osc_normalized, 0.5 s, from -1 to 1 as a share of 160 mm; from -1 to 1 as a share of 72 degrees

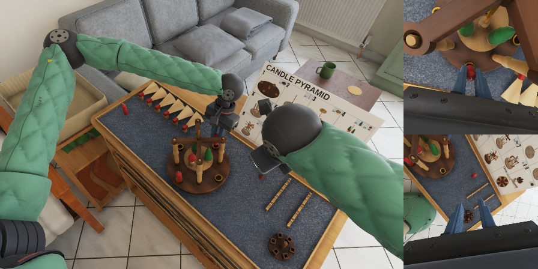R 588 -101 1079, 35 10 -93, 88 -38 29, 30. L 704 132 857, -20 0 -98, 2 100 0, 16. Camera 245 -160 1566, 48 38 -79, 63 -77 2

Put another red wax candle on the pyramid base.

[0.000, 0.005, 0.000, 0.000, 0.000, 0.000, 0.45, 0.000, -0.003, -0.018, 0.000, 0.000, 0.000, 1.00]
